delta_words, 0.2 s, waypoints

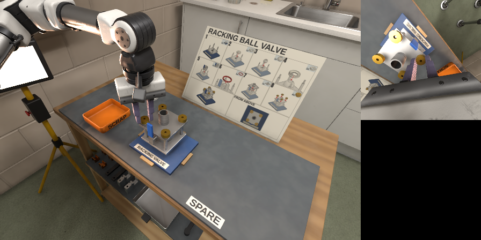R -84 360 390, 0 100 -1, -93 0 -38, 23. Camera 504, 3 69 73, 100 -5 0

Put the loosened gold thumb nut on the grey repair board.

R up 1 ccw 24 close 5
